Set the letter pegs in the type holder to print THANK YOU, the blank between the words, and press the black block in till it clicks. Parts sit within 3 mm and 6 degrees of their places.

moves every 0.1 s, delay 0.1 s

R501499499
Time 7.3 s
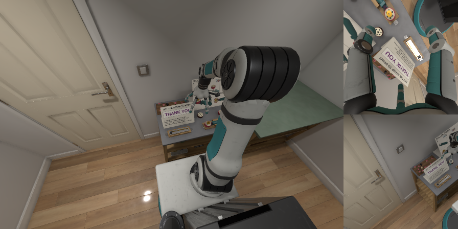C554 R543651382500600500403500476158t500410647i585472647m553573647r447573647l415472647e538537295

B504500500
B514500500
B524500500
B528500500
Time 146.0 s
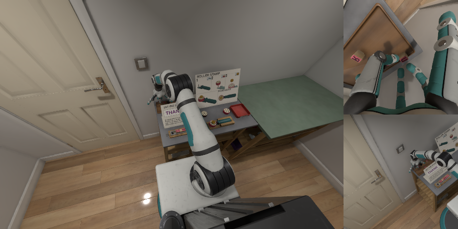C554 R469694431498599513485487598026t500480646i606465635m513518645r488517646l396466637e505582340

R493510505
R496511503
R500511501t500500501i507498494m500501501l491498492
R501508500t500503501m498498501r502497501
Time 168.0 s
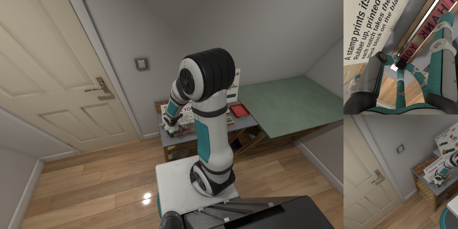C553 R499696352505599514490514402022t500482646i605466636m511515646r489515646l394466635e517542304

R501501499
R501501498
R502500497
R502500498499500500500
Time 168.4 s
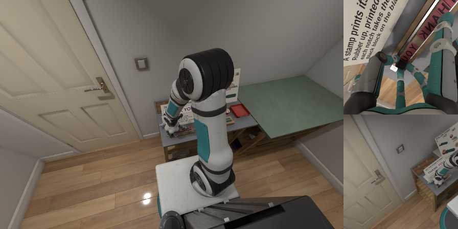C553 R499697352505599514490514402022t500482646i605466636m511515646r489515646l394466635e517543305

R501500500497500499500
R501502501494500498500
R500503502492500498500
R500503502493500499500
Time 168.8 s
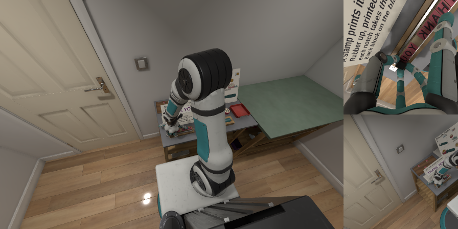C553 R499697352507599509490510401022t500482646i605466636m511515646r488515646l394466635e516544306

R500502501495500499500t500501500i503499498m499499500
R500501500497500500500i501500499r500499500
R500501500499500500500t500499500i501500500m500501500r499500500
Ri499500501r499501500
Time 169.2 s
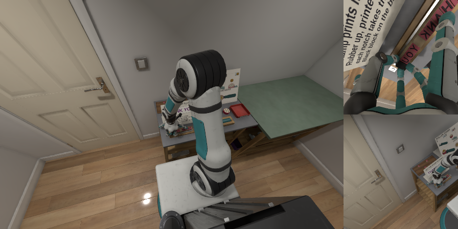C553 R499698352508600501490502400022t500482646i606466635m511516647r489515646l394466635e515546309

Ri498500501m501501499r498502500
Rt500499500i499500501m501501500
Rt500497500m502502500r496504501
hold
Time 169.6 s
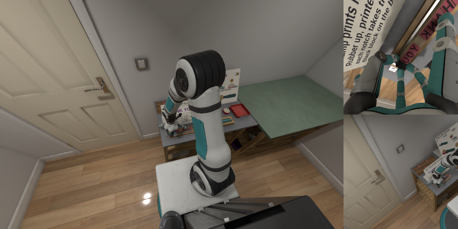C553 R498699352508600501490501400023t500480646i605466636m512516646r489515645l394466635e515546310

Rm501502500r496504502
Rr496504502
R501499499r496504502
R501497499r496504502
R501495499r496504502
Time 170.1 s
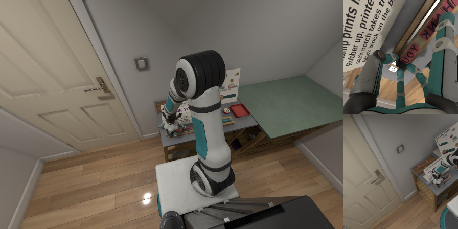C553 R498699352508600501490502400028t500478646i606466636m513518646r487517645l394466635e515546309

R501492499i501500499r499501501l499500499
R501491501500500501500i504499497r502499500l496499497
R499492503500501502500t500499500i506498495l495498495
R497495506500501503500i506498495m501500500l495498495
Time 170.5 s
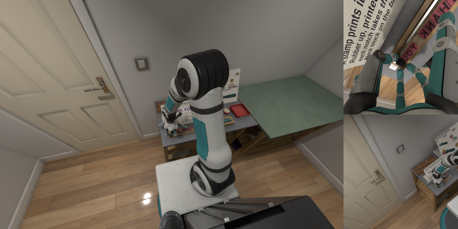C553 R498696352508600501490502401032t500478646i606466636m513519646r484521647l394466635e516544307

R495498509499501505500
R496500508499501505500i502499498l498499498
R498500506500501504500l498499498
R499501503
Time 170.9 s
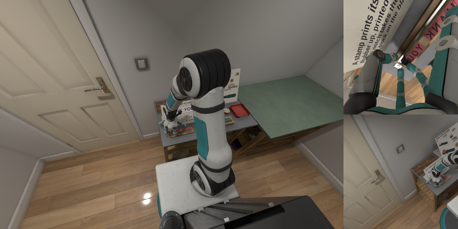C554 R496695355502600500488500401031t500477646i612464630m514519646r486519647l392465634e517545309

R501503500
R501505499m500501500l496499496
R501508499
R500511500m501503502l496499497
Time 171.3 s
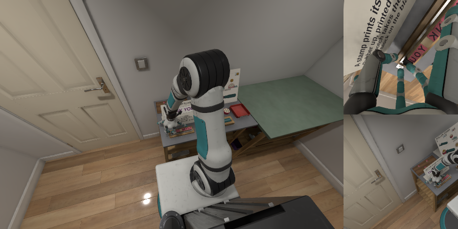C553 R496696356500600500488500401030t500477646i612463630m513518645r486519647l392465634e517545310

R500512500m502504504
R500512501
R500512502m503506507l497499497
R499512503m504508509
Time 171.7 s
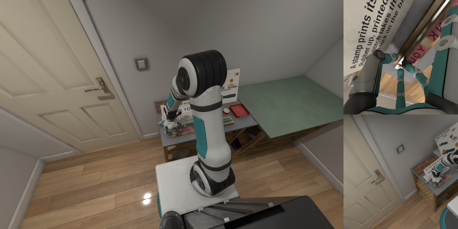C553 R496697356501600499488499401028t500477646i612463630m512515641r486519647l390464632e516546312

R499512503m505509510
Rm506510510
Rm507512511
Rm508513511
Rm509514512
Rm509515512
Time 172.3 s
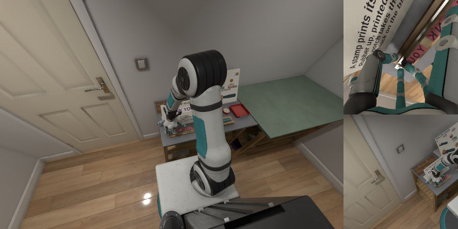C553 R496697356501600498488499401028t500477646i612463630m511515642r486519647l387464629e516546312

R499513503
R499512503m510515511
R499509502m510516510
R500504501m510516509
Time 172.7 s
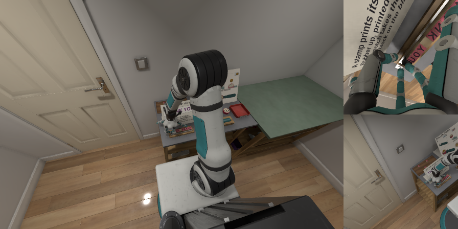C553 R495696357501600498488499401028t500477646i612463630m511516645r486519647l387464629e516546312

R501498501t500497501m512519508r499502500
R502490500t500493501m514522506r497505500
R505482500t500490500m517524502r495508499
R509475504t500489500m508511498r493509500
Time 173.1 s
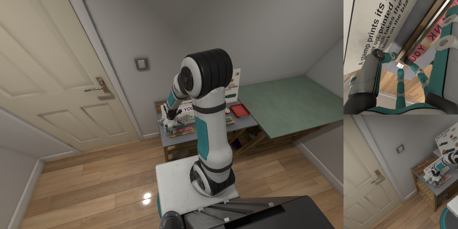C554 R496693356501600499488499401047t500472647i612463630m522533653r484522647l387464629e518544308

R513474508t500489500m502500495r493510500
R517478511t500490500m498496495r493509500
R518482511m498496496
R516487511
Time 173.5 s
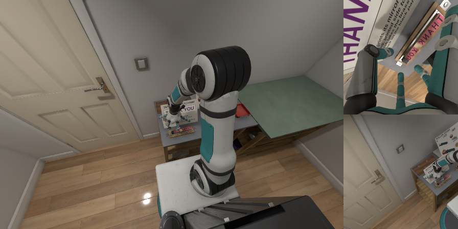C553 R501683361500600500488500401067t500459647i612463630m526536648r477532647l387464629e523540302

R513491509
R509495505
R505498502
hold
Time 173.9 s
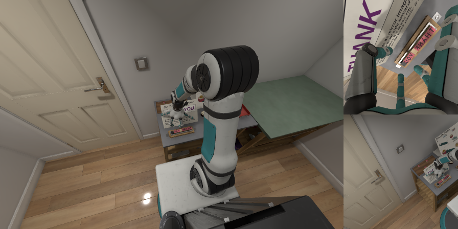C553 R506680364500600500488500401070t500457647i612463630m525535647r475535646l387464629e526539301

hold
hold
hold
hold
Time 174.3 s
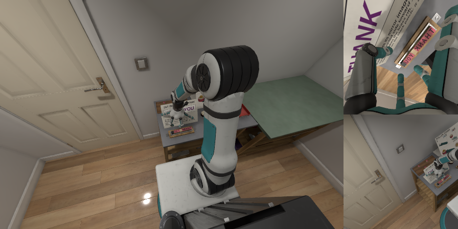C553 R506680364500600500488500401070t500457647i612463630m525535647r475535646l387464629e526539301

hold
hold
hold
hold
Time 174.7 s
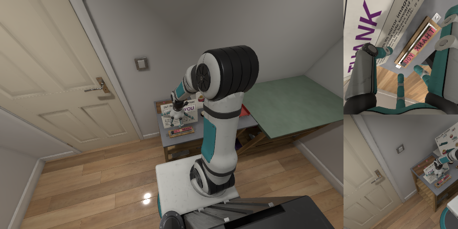C553 R506680364500600500488500401070t500457647i612463630m525535647r475535646l387464629e526539301

done
